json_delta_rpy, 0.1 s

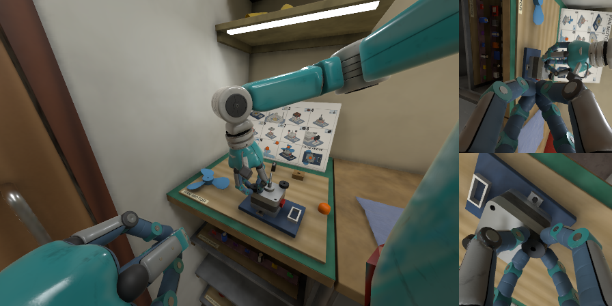R 334 -335 989, -16 -24 -96, 99 -4 -16, 20, tips 0 -17 123, 16 0 122, 0 16 123, -18 0 123. L 265 -92 1077, 46 -76 -46, 74 4 67, 3, tips 0 8 122, 7 0 122, 0 -8 123, -7 0 122. Base. Head -44 24. Camera 142 -64 1230, 66 -63 -41, -69 -72 0

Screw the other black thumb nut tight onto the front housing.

{"right": {"rotation": {"roll": -0.1, "pitch": -0.1, "yaw": -0.4}, "grip": 0.04}, "left": {"grip": 0.00}}
